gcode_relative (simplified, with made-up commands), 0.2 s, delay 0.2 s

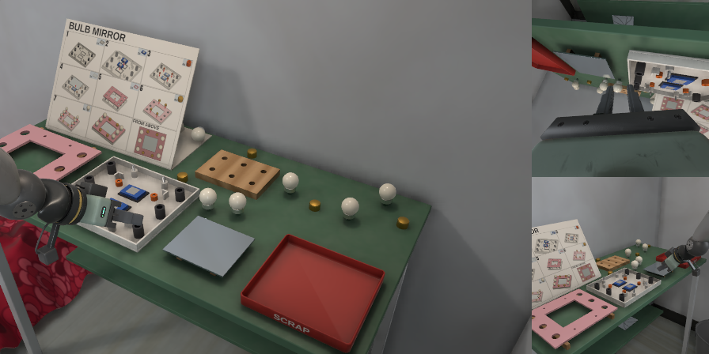R 549 13 92, 73 -24 -64, 6 95 -30, 24. Base. Camera 41 -535 702, 72 37 -58, 48 -88 3

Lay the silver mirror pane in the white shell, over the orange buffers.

G91 G1 X0.0 Y-12.9 Z-2.3 A7.5 B-2.5 C-4.1 S23.7
